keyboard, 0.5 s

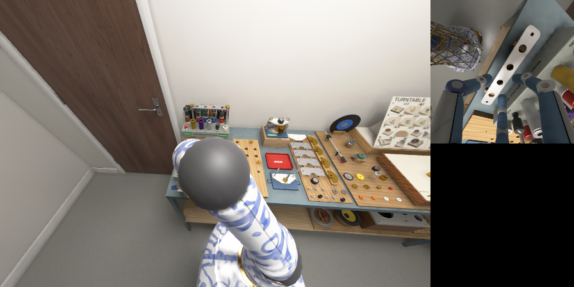R -87 674 315, 1 99 11, 6 -11 99, 42, tips 0 -29 146, 25 14 146, -25 15 146. Base. Head 3 48. Camera 1613, 0 74 67, 100 0 0

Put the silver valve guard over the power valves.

> f18 s1 x1
